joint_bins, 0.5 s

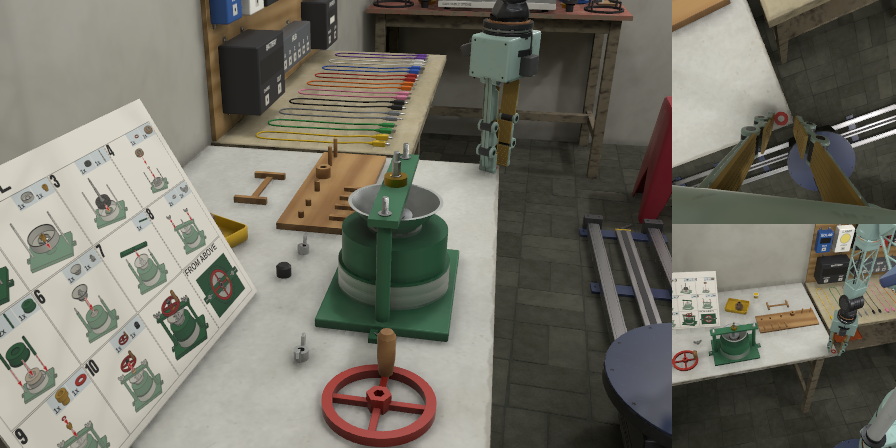R joints -8 46 138 -4 -4 -138, 538 76 24, 0 1 -100, -49 -87 -1, 40. Torso joints 145. Camera 560 1462 517, 19 -88 -43, -98 -21 -1

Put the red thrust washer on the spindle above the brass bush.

129 128 129 125 127 159 58 128
